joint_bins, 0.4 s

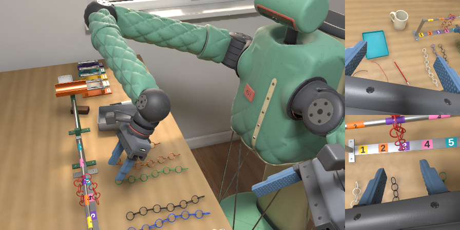R joints 109 20 -98 115 -108 84 97, 698 110 158, 55 0 -83, 0 -100 0, 55. L joints 30 75 20 116 -80 89 0, 591 555 402, 67 -41 -62, -53 -85 -1, 110. Torso joints 538. Camera 852 786 817, -35 -74 -58, -90 43 0

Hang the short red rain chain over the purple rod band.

142 129 143 126 144 140 121 135 128 128 128 128 128 128 128 255 128
